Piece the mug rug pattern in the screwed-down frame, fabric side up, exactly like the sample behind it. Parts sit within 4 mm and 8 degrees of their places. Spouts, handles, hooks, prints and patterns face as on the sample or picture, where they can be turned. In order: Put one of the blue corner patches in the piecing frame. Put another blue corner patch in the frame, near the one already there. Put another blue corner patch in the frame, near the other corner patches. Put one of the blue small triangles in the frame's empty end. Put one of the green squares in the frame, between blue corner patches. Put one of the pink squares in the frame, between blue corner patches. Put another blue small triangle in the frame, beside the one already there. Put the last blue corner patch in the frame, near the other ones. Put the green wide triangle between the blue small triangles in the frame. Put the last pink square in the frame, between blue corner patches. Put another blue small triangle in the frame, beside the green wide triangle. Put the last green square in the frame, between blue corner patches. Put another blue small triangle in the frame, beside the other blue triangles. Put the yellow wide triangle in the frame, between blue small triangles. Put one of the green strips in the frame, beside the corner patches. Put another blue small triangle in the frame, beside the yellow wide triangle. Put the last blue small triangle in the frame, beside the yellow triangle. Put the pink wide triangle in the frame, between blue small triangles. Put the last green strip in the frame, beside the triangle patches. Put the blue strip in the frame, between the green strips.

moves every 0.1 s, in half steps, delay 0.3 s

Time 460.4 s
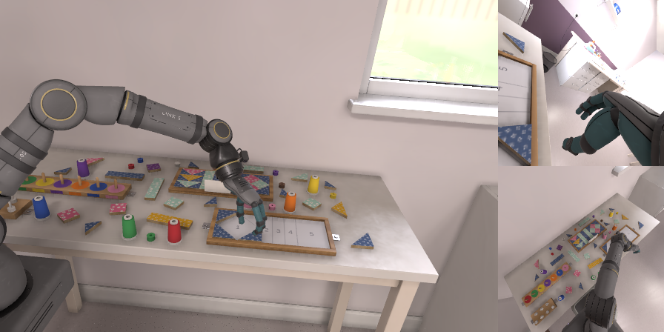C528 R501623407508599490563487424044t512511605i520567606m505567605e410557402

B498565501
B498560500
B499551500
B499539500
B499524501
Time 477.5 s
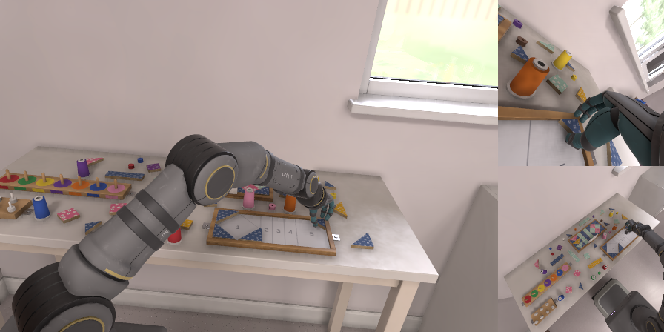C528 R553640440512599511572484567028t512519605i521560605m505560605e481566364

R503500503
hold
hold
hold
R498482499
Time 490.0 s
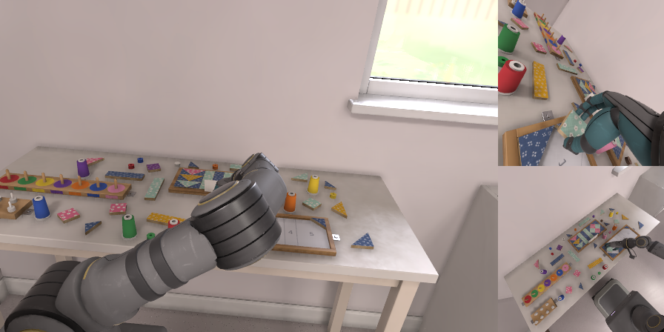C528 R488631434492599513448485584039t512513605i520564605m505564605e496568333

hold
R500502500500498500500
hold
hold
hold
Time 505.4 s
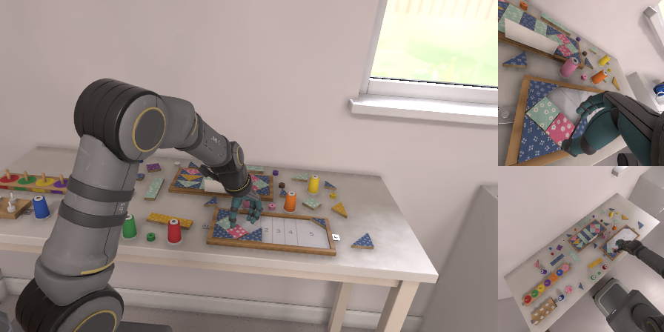C528 R501634425488599489573517566048t513509605i520569605m506569605e460543351

B515443499
B516437499
B517433499
B518429499
B519427499
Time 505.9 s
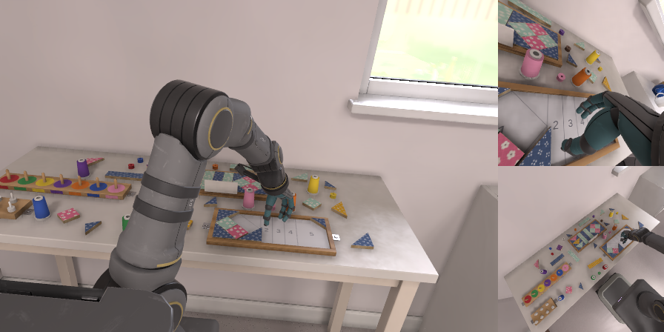C528 R524634430488599489574517566048t513509605i520569605m506569605e483543355

B519425499
B519424499
B519425499
B519427499
B519429499
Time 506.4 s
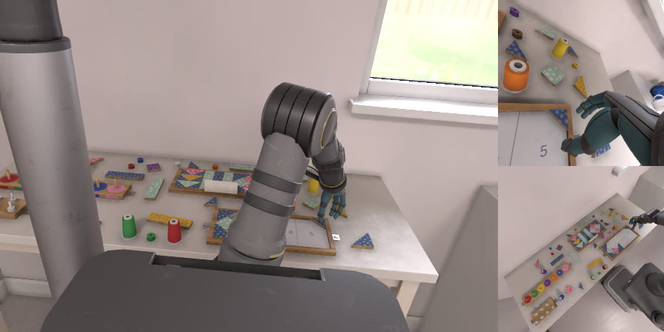C528 R556634436488599489574517565048t513509605i520569605m506569605e519543362

B517432499
B516437499
B515443499
B513449499
B511456499
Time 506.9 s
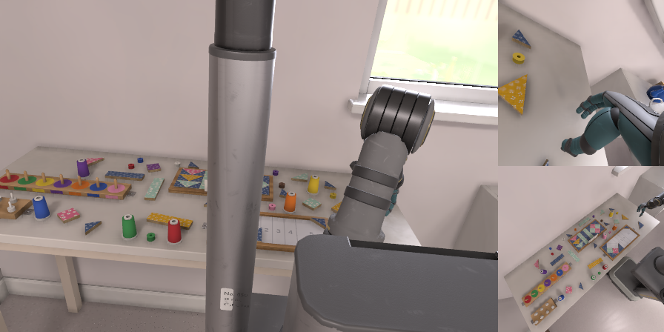C528 R597634443488599489574517565048t513509605i520569605m506569605e555543369

B509463500
B508471500
B506479500
B503488499
hold
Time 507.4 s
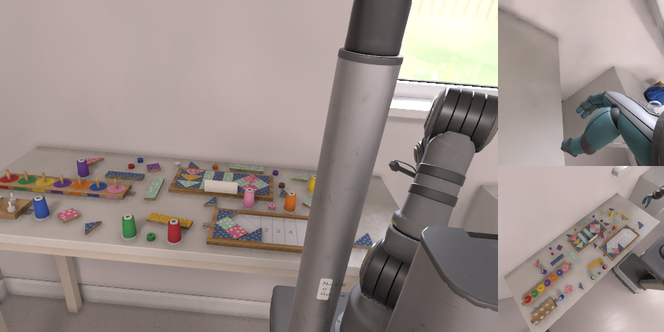C528 R622634448487599489574517565048t513509605i520569605m506569605e580543374

hold
hold
hold
hold
R486474510t500505500i500495500m500495500
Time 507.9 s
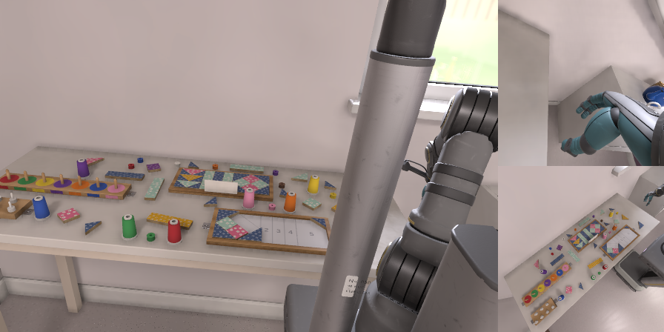C528 R628634449488599489574517565048t513509605i520569605m506569605e586543375

R469450522501502498500
R444434542503502497500t500505500
R423440557505504494500
R411462566505504494500t500502500m500499500
R406482570505504494500
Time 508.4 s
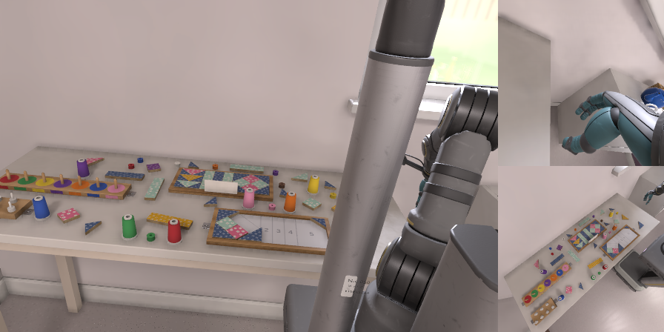C528 R626630450488599489574516565041t513512605i520566605m506566605e584542374

R406496568505504494500t500502500i500498500m500498500
R404500571505504494500t499500500i500499500m500499500
R404500571505504494500
R404500571505504494500i500501500m500501500
R406500568505504494500
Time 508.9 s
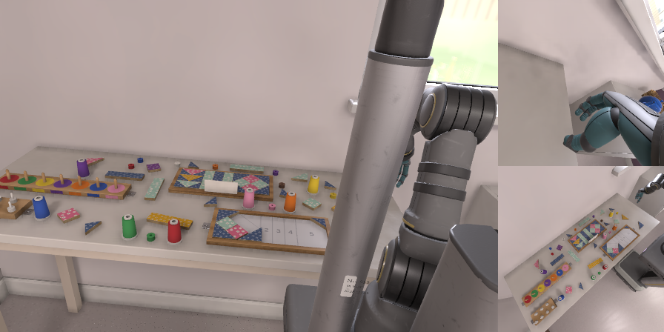C528 R605622466492599493577510563036t513515605i520563605m506563605e579542378

R406500568505504494500
R406500568505504496500
R408502568507504496500
R413510564505502494500
R423522557505502494500
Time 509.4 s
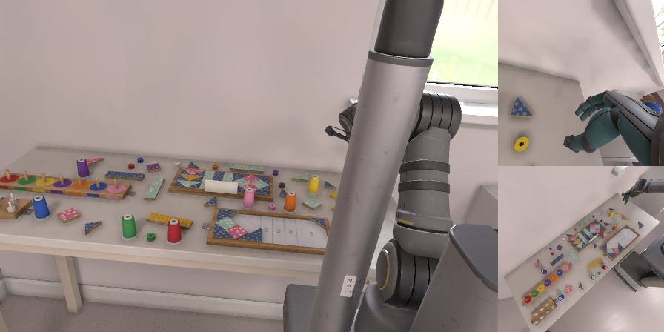C528 R584622481497600496580505560037t512515605i520564605m506564605e574548390

R445546540
R471562521e489536533
R490562509
R499548502
R502526499
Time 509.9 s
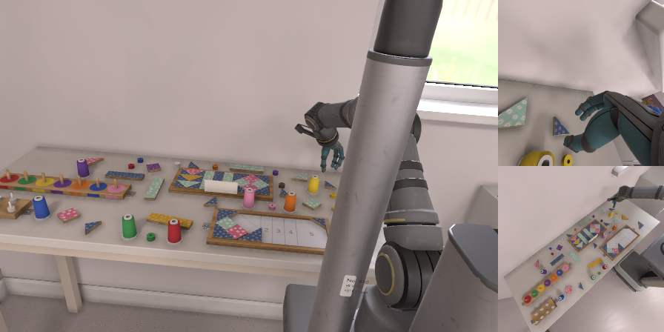C528 R568626493500600499581501559037t512515605i520564605m506564605e566558402

hold
R502500499
hold
hold
hold
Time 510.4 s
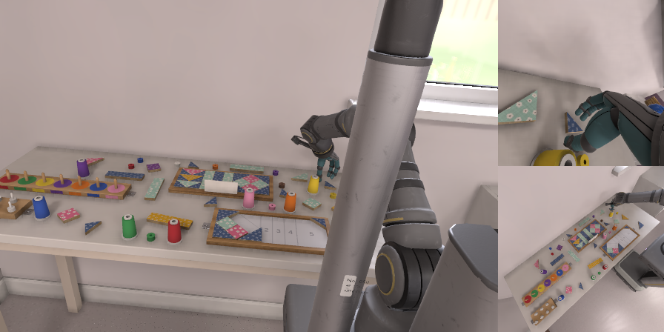C528 R566635494500600500581500559037t512515605i520564605m506564605e566562405

hold
R504498499
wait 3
R509504502500504500500
R515508502500508500500
R520516502500512500500
R518520503502512499500
R511526503
